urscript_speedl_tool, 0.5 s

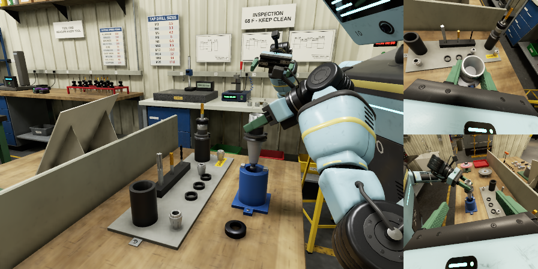R 235 26 855, -40 33 -85, -91 -14 38, 110. L 139 164 625, -62 57 54, 66 0 76, 39. Camera 393, 0 29 96, 100 0 0

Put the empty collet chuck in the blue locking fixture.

speedl(in_tool([0.000, 0.000, 0.000, 0.00, 0.00, 0.00]), a=5) # right
rq_move(0) # right
speedl(in_tool([-0.100, 0.001, 0.066, 0.00, 0.00, 0.00]), a=5) # left
rq_move(254) # left
